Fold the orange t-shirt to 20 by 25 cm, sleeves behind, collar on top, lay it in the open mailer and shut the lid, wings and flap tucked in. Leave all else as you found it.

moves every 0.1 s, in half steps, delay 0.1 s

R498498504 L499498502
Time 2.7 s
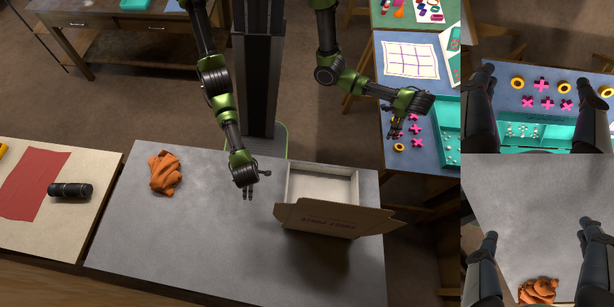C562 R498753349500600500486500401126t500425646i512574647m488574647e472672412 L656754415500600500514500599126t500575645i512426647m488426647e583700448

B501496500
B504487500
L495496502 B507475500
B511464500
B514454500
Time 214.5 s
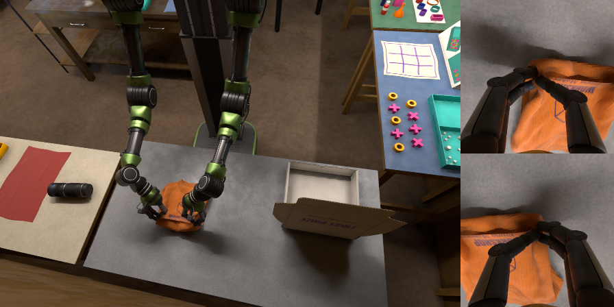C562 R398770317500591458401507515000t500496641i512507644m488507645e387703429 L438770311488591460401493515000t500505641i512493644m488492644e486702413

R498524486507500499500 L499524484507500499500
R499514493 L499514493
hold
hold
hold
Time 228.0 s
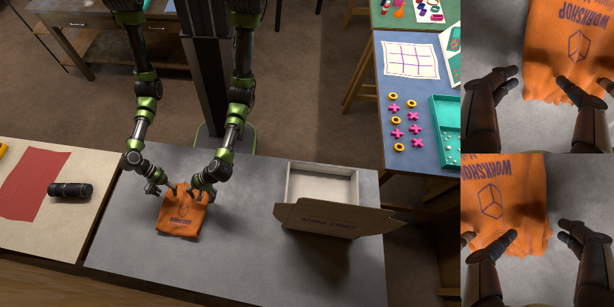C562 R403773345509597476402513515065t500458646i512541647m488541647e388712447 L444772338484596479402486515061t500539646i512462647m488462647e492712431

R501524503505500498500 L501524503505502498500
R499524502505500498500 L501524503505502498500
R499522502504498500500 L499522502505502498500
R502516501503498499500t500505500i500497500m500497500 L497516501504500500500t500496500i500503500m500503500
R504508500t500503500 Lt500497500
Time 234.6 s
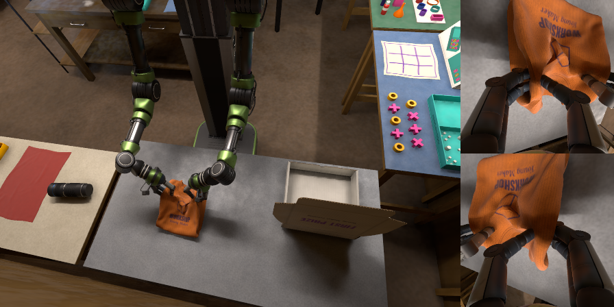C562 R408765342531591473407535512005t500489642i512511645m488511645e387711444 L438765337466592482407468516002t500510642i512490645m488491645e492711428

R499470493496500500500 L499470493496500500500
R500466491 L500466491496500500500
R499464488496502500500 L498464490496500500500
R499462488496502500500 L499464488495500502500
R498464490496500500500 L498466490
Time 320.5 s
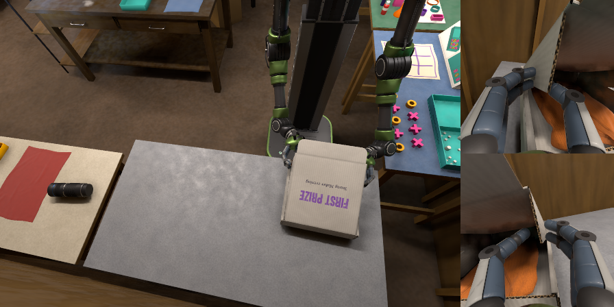C562 R546753367483487402402511516024t500479645i512520646m488520647e535705489 L609757346460491409409492541000t500504643i512490645m488489646e645701449

R506498540505498504500
R509496552506498505500t500499500m500501500
R510494564507498508500i500501500
R513490568511496509500t500498500i500502500m500502500
R519484566516492514500
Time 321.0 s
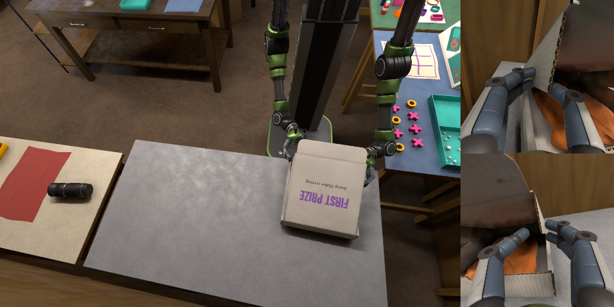C562 R547753376484490402401507515026t500478645i512521646m488521647e534705498 L609757346460491409409492541000t500504643i512490645m488489646e645701449

R520476562522490519500t500498500i500502500m500502500
R521472560525490522500
R523470556524490524500t500498500i500502500m500502500
R523468550524490524500
R526464540524490524500t500498500i500502500m500502500
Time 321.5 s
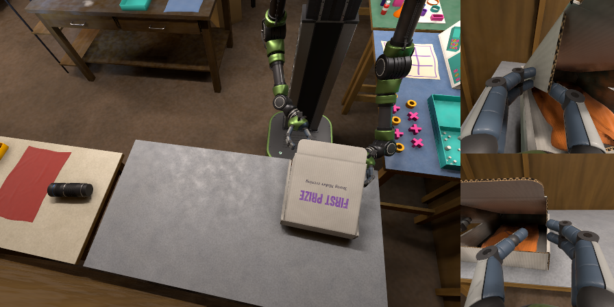C562 R552749388491504400401492508031t500475645i512523646m488523646e532701518 L609757346460491409409492541000t500504643i512490645m488489646e645701448

R526462529524492524500
R528458521524492524500t500498500i500502500m500502500
R527458517525492522500
R526456514527490523500t500498500i500502500m500503500
R526458514527490523500m500502500
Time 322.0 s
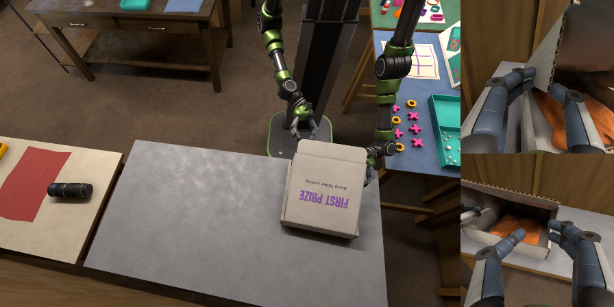C562 R559741393496521402403475498036t500473645i512526647m488525646e527697527 L609757346460491409409492541000t500504643i512490645m488489646e645701448

R527460512526492525500t500498500i500502500m500502500 Lt500481489m500521491
R528460511526492525500
R530460502526492525500t500498500i500503500m500502500
R530460492527492523500i500502500
R532462482529492524500t500498500i500503500m500503500
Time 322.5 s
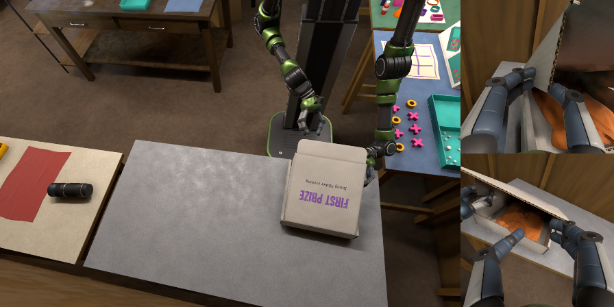C562 R565733395498538408409460485041t500470645i512529647m488528647e523697526 L609757346460491409409492541000t500504643i512491645m488489646e645701448

R535460476527492523500t500498500
R538460475526492525500t500497500i500502500m500503500
R538460475526492525500t500498500
R539460476526492525500t500498500i500502500m500502500
R539460476527490523500
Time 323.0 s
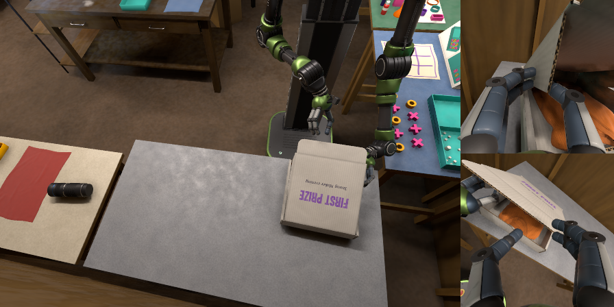C562 R573726390496555416418450471047t500467645i512531647m488532647e526702511 L609757346460491409409492541000t500504643i512491645m488489646e645701449

R540464470527490523500t500497500i500503500m500503500
R542472462529490524500
R544480452529490524500t500497500i500503500m500503500
R545482446527490523500
R545486444527492523500t500497500i500503500m500503500
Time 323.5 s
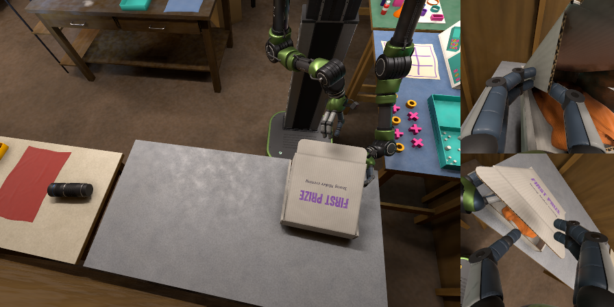C562 R581721382491569428430444456053t500464645i512534647m488535646e536705489 L609757346460491409409492541000t500504643i512491645m488489646e645701449

R545488444525492522500t500498500m500502500
R541494444522492519500
R535502448518494515500 Lt500482489m500522490
R528508458511496509500
R521510468508498506500
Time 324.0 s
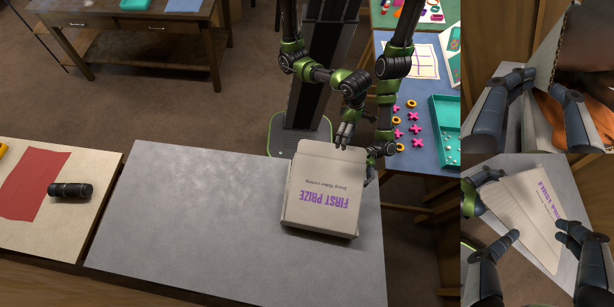C562 R589720371484577439440443443057t500462645i512537647m488537646e548700466 L609757346460491409409492541000t500505643i512491645m488489646e645701449

R514508480
R505504489502498501500
hold
hold
hold
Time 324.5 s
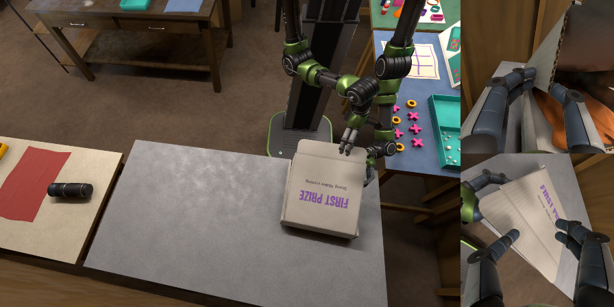C562 R592721367483579441442443441058t500462645i512537647m488537646e552698461 L609757346460491409409492541000t500505643i512491645m488489646e645701449

R498498504500500500500
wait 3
R499502502
R498506504
R498510504
R499512508
R500514509
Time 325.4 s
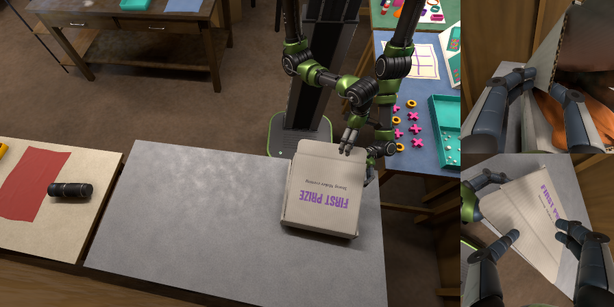C562 R592722367483579441442443441058t500462645i512537647m488537646e551698461 L609757346460491409409492541000t500505643i512491645m488489646e645701449

R500516511
R500520509
R499524508
R499526506
R498528505t500497501
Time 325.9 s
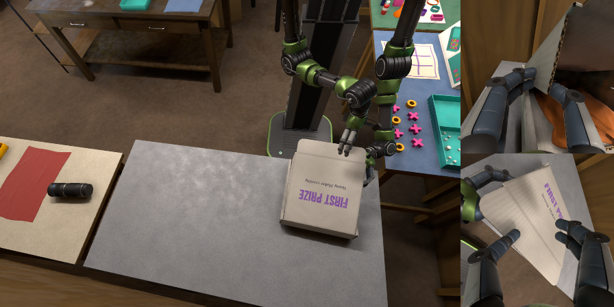C562 R592726368483579441442444441056t500464645i512537647m488537646e551699463 L609758346460491409409492541000t500505643i512491645m488489646e645701449

R498528504
R497528501t500496501
R496526500t500495501 Li500514494m500522489
R496524498
R495520498t500494501
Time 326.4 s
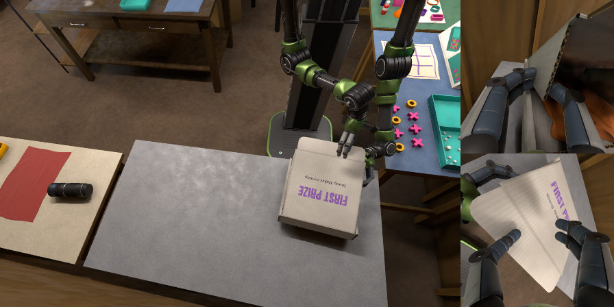C562 R592730369484579441442444441055t500465645i512537647m488537646e550699464 L609758346459490409409492541000t500505643i512492645m488488647e645701448

R496514498 Lt500482490m500523488
Rt500494501
Rt500493500
hold
hold
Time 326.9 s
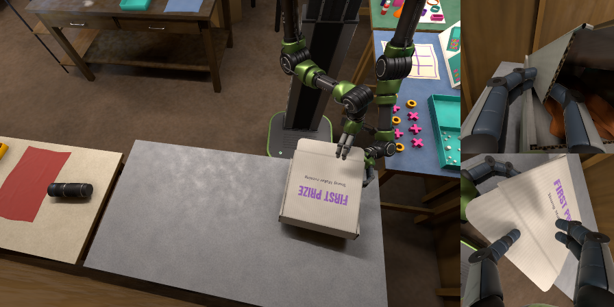C562 R592732368484579441442444441056t500463645i512537647m488537646e550699464 L609758346460490409409492541000t500505643i512492645m488488647e645701448

Rt500494501 Li500513495m500524487
hold
Rt500495501 L499498502
R500500500 L497500501504500502500
R503498499t500496501 L498502499504500500500
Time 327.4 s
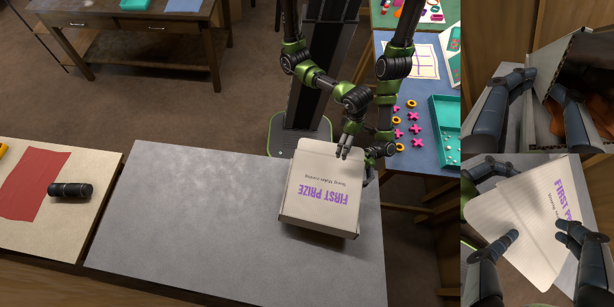C562 R592733368484579441442444441059t500461645i512537647m488537646e550699464 L609757346460490409409492541000t500505643i512492645m488488647e645701448

R504494500 L499504497506500501500
R508490501t500497500 L499506497506500501500
R508488501t500497500 L500508496508500501500
R510488502 L501510494509500500500
R510490502 L501510494511500500500
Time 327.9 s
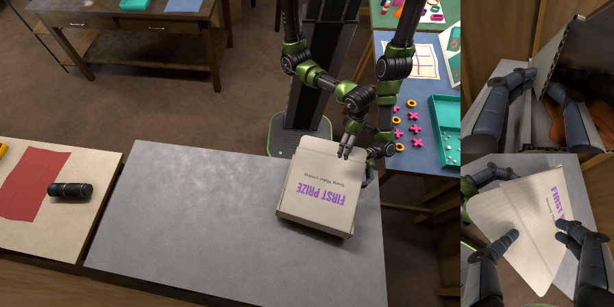C562 R593731368484579441442444441058t500461646i512537647m488537646e551699463 L609759345460492409409490541000t500505643i512492645m488489647e645700447

R510492502 L501512494
R510496502t500498500 L500512496510500502500
R510498502 L500510496508500501500
R511500500 L499512497508500501500
R509500500t500501500 L499512497508502501500
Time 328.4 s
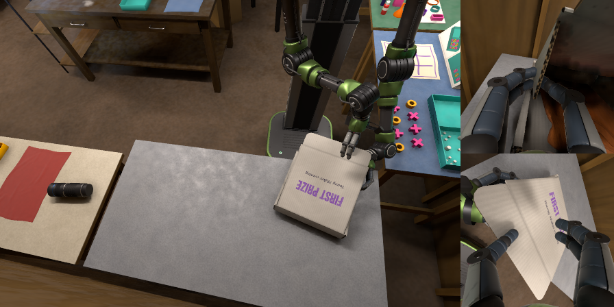C562 R596730368483579441442443441060t500460646i512537647m488537646e552698462 L609761344460497408409487540000t500505643i512492645m488489646e645699444

R507500499t500502500 L500510496
Rt500503500 L499508497506500501500i500512494m500524486
hold
hold
hold
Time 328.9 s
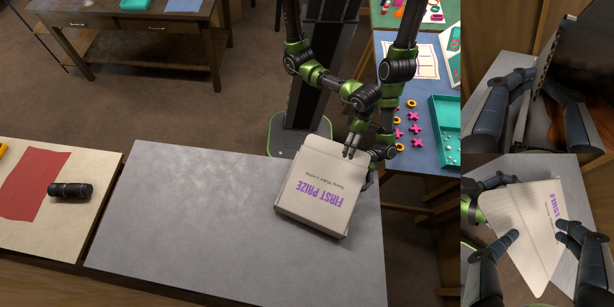C562 R597730367483579441442443441058t500462646i512537647m488537646e553698462 L610763343460500409410485540000t500505643i512492645m488489647e645698441

hold
hold
hold
R498500499
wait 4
R498498505 L497500501t500487494i500508497m500522488
R495496511 Lt500489496i500506498m500521489
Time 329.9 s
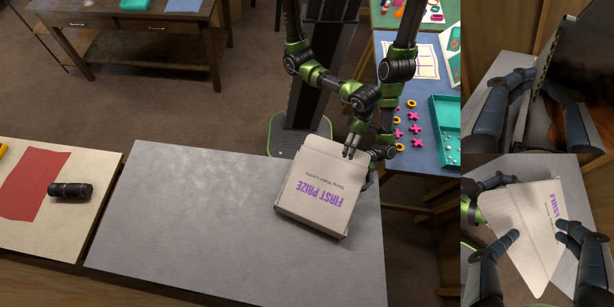C562 R597730367483579441442443441058t500462646i512537647m488537646e553698461 L610763343460500408410485540000t500505643i512492645m488489647e645698441

R492496518 L499498502t500491496i500505498m500519489
R491494525 Lt500492497i500504499m500518490
R489492530 Lt500493497i500503499m500517491
R489490534 Lm500516492
R488488536 Lt500494497i500502499
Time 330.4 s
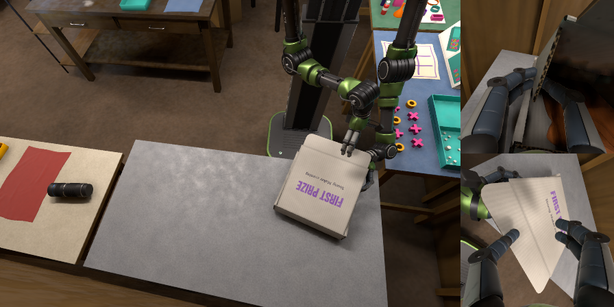C562 R596729371483579441442443441058t500462646i512537647m488537646e551699464 L610763343460501408410485540000t500505644i512492645m488489646e645699443

R487490538 Lt500494498m500515493
R485498537 Li500502500
R484508535 L497500503
R485514528
R487518523
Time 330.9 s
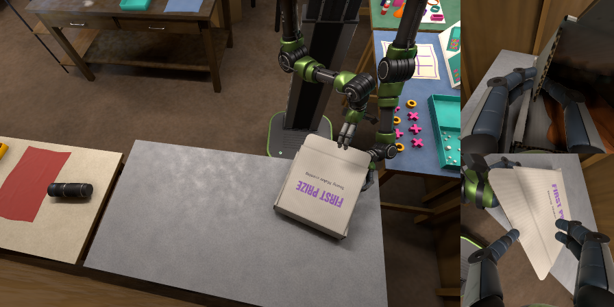C562 R594729378483579441442443441058t500462646i512537647m488537646e548701470 L610763343460501408410485540000t500506644i512492646m488489647e645699443

R489516515
R491514509
R491510500
R492508494
R488504492
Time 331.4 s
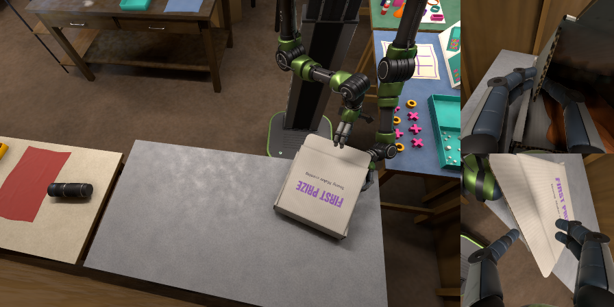C562 R592732380483579441442443441058t500462646i512537647m488537646e546702473 L610763343460501408409485540000t500506644i512492646m488489647e645699443

R485500493
R479498493
R475498491
R474500490
R472500489
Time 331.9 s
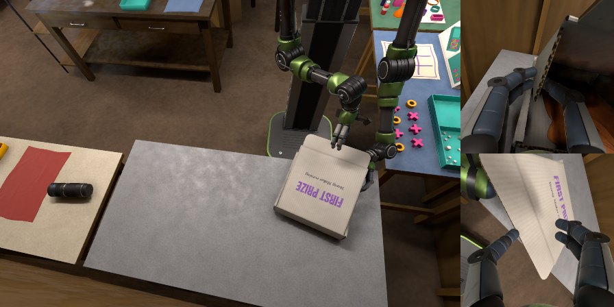C562 R589732379483579441442444441059t500461646i512537647m488537646e545702473 L609763343460501408410485540000t500506644i512492646m488489647e645699443

R472500489 Lt500493497i500501499m500513493
R472500489
R474500490t500502499
R476500489
R480500491
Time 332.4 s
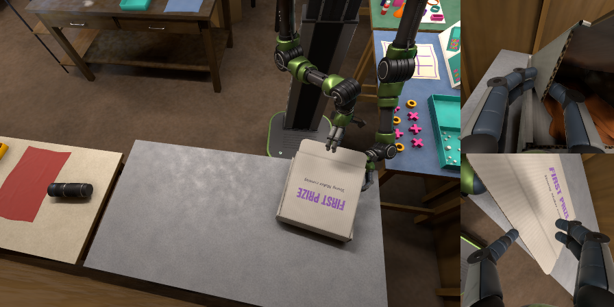C562 R583732376484579441442444441059t500461646i512537647m488537646e544702473 L609763343460501408410485540000t500507645i512492645m488489646e645699443

R484500493t500503500
R489500495
hold
hold
Rt500503500
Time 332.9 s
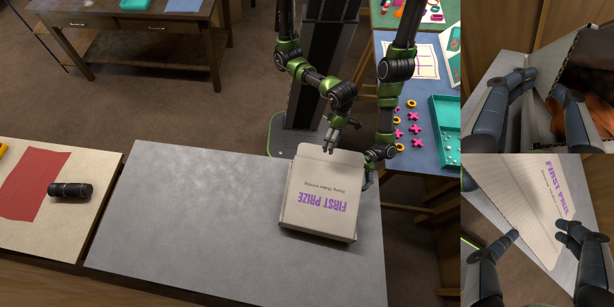C562 R581732375484579441442444441058t500461645i512537647m488537646e544702472 L609763343460501408409485540000t500507645i512492645m488489646e645699443

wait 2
R500494500
R504488500
R512482499
R517478497
R526478490t500502501 Lt500491496
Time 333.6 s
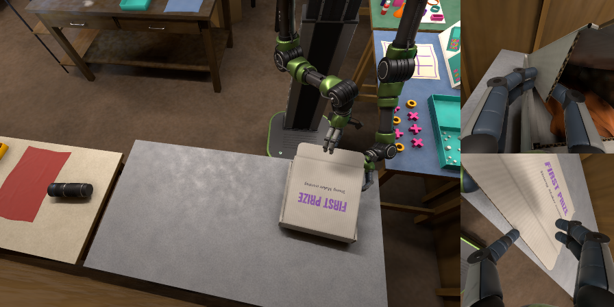C562 R581731374483579441442444441057t500463645i512537647m488537646e544702472 L609763343460501408409485540000t500507645i512492645m488489646e645699443

R534482483t500499500
R540488479t500498500
R543492478
R545498479
R544500480
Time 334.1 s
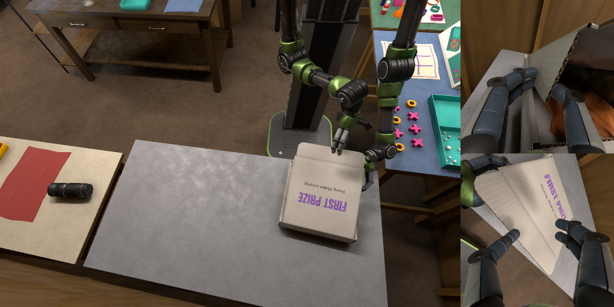C562 R588728371483579441442443441057t500462645i512537647m488537646e548700466 L609763343460501408409485540000t500507645i512492645m488489646e645699443

R541504483
R535506485
R526508490
R520508494
R513510501
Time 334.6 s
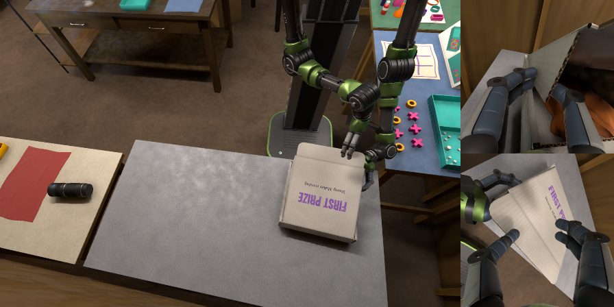C562 R596729367483579441442443441057t500462645i512537647m488537646e553698461 L609763343460501408409485540000t500507645i512492645m488489646e645699443

R506514505
R503518508
R501522507
R499526506
R499530506
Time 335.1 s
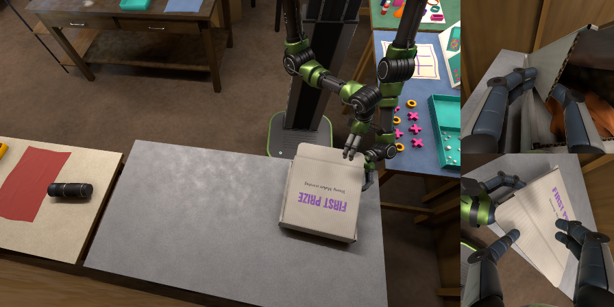C562 R598732367483579441442443441057t500463645i512537647m488537646e553698461 L609763343460501408409485540000t500507645i512492645m488489646e645699443

R498530504t500498500
R497530501t500497501
R496528498t500495501
R495524498
R495518498t500494501
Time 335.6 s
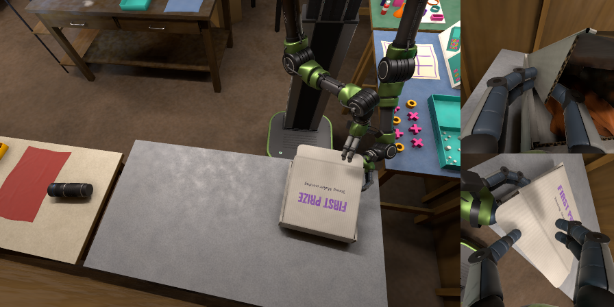C562 R598737368484579441442444441055t500465645i512537647m488537646e552698462 L609763343460501408409485540000t500507645i512492645m488489646e645699443

R496512498t500494501
Rt500494501
Rt500494501
hold
Rt500494501
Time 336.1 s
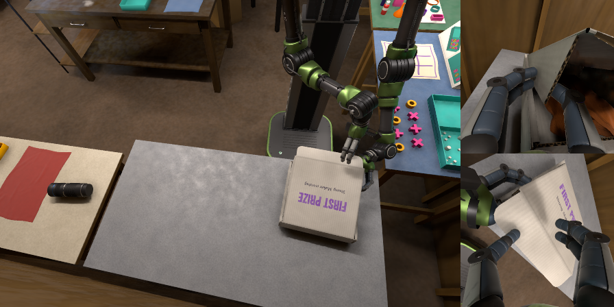C562 R598739367484579441442444441057t500463645i512537647m488537646e552698462 L609763343460501408409485540000t500507645i512492645m488489646e645699443

Rt500494501
R498508499
R497512497t500494501
R497516497
R496520494
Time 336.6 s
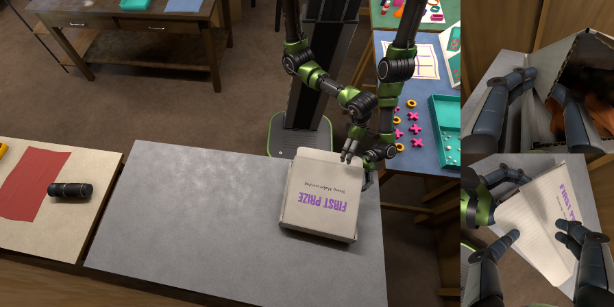C562 R598740367484579441442444441057t500462646i512537647m488537646e552698462 L609763343460501408409485540000t500506645i512491645m488489646e645699443

R497522492t500494500
R496522489
R496520489
R496518489
R497514492
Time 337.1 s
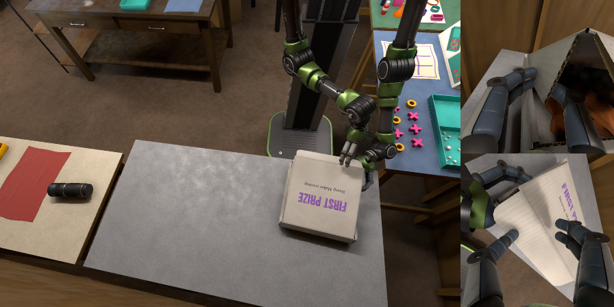C562 R597743365484579441442444441059t500461646i512537647m488537646e552698461 L609763343460501408409485540000t500506645i512491645m488489646e645699443

R496512494
Rt500497500 Lt500490495i500501500m500513494
Rt500498500
Rt500499501
Rt500500501
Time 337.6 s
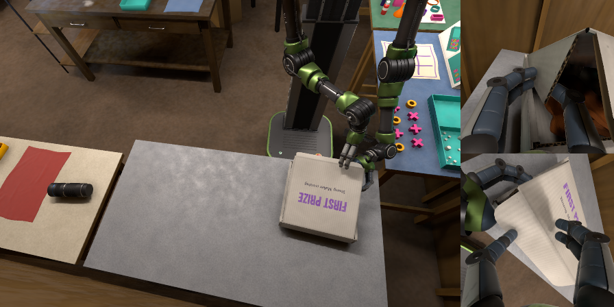C562 R597745364484579441442444441061t500459645i512537647m488537646e552698461 L609763343460501408409485540000t500506644i512491646m488489646e645699443

Rt500501501
hold
R497502501t500501500 Lt500488494i500503499m500515493
R498502504t500502500 Lt500480488i500510496m500522489
R499500508 Lt500477486i500513495m500524488
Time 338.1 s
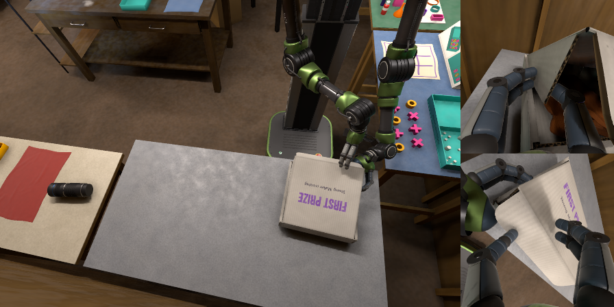C562 R597745364484579441442444441060t500460646i512537647m488537646e552698461 L609763343460501408409485540000t500506644i512492646m488489646e645699443

R500492511t500502500 Lt500477486i500512495
R500486515
R500482515 Li500511495
R501478513t500502500
R500478511
